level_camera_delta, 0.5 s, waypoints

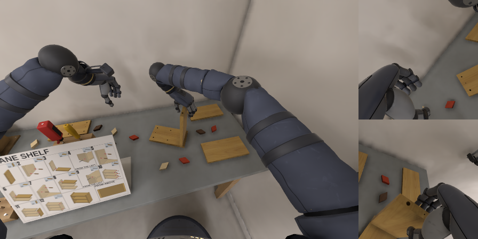R 26 431 457, 0 100 0, 98 0 -22, 42, tips 15 19 124, 21 75 125, 4 76 125, -12 76 122, -28 78 109. L -267 328 420, 0 100 0, -10 0 -100, 42, tips 15 -18 124, 21 -75 125, 4 -75 125, -13 -75 122, -28 -77 109. Base. Head 0 47. Camera 671, 0 73 68, 100 0 0

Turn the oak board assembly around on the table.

R500504500500500500493t500506500i500496500m500495500r500495500l500494500 L500500500500500500499t500500500m500500500r500500500l500500500 B500500500
